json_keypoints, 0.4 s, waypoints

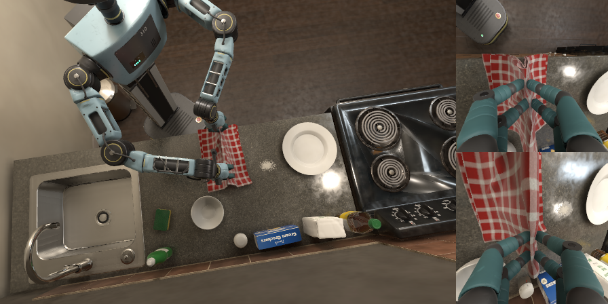R 646 -173 1072, 26 25 -94, 66 66 35, 1, tips 19 -7 129, 19 10 130, -19 9 131, -19 -8 131. L 494 -19 1071, 15 14 -98, 70 69 21, 0, tips 18 -1 128, 19 -18 129, -19 -10 131, -19 5 131. Camera 740 -278 2153, -13 17 -98, 81 59 -1
{"right": {"points": [615.5, -202.9, 1184.2, 639.2, -180.4, 1068.2, 653.3, -166.4, 1075.8], "thumb": [18.5, -7.0, 129.3], "index": [18.6, 10.4, 130.2], "middle": [-18.6, 9.4, 131.2], "ring": [-18.6, -7.6, 130.8]}, "left": {"points": [475.8, -35.9, 1188.0, 501.4, -12.1, 1072.8, 487.2, -26.1, 1068.5], "thumb": [18.3, -1.3, 127.9], "index": [18.6, -18.0, 129.0], "middle": [-18.6, -9.9, 130.9], "ring": [-18.6, 5.0, 130.6]}}

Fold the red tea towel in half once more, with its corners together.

{"right": {"points": [641.5, -188.1, 1218.1, 680.3, -150.6, 1110.4, 692.4, -138.5, 1120.8], "thumb": [18.5, 13.9, 117.6], "index": [18.6, -21.6, 108.7], "middle": [-18.6, -25.6, 106.8], "ring": [-18.6, 25.9, 107.5]}, "left": {"points": [508.7, -14.0, 1229.7, 541.6, 17.2, 1118.2, 527.8, 3.5, 1112.1], "thumb": [18.2, -17.3, 117.2], "index": [18.6, 10.3, 115.0], "middle": [-18.6, 25.5, 107.2], "ring": [-18.6, -27.7, 106.1]}}
